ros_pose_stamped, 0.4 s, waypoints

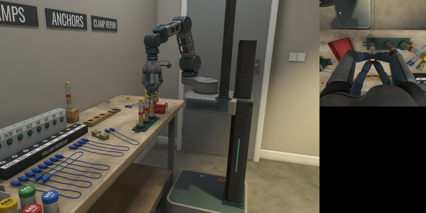R 325 263 180, 0 0 -100, 69 72 0, 18, tips 0 -19 157, 19 0 157, 0 18 157, -18 0 157. Base. Camera -162 1585 452, 30 -92 -26, -95 -32 1
pose: {position: {x: 0.3246, y: 0.2629, z: 0.1803}, orientation: {x: 0.374, y: 0.928, z: 0.000, w: 0.001}}
gripper: {position: 0.0185}
thumb: {thumb_x: 0.0000, thumb_y: -0.0195, thumb_z: 0.1570}
index: {index_x: 0.0190, index_y: 0.0000, index_z: 0.1572}
middle: {middle_x: 0.0000, middle_y: 0.0180, middle_z: 0.1575}
ring: {ring_x: -0.0184, ring_y: 0.0000, ring_z: 0.1574}
base: {forward: 0.0000, left: 0.0000, turn_left: 0.000}

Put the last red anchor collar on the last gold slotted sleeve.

pose: {position: {x: 0.3245, y: 0.2627, z: 0.1509}, orientation: {x: 0.374, y: 0.928, z: 0.000, w: 0.001}}
gripper: {position: 0.0039}
thumb: {thumb_x: 0.0000, thumb_y: -0.0127, thumb_z: 0.1541}
index: {index_x: 0.0070, index_y: 0.0000, index_z: 0.1520}
middle: {middle_x: 0.0000, middle_y: 0.0066, middle_z: 0.1521}
ring: {ring_x: -0.0069, ring_y: 0.0000, ring_z: 0.1521}
base: {forward: 0.0002, left: 0.0000, turn_left: 0.000}
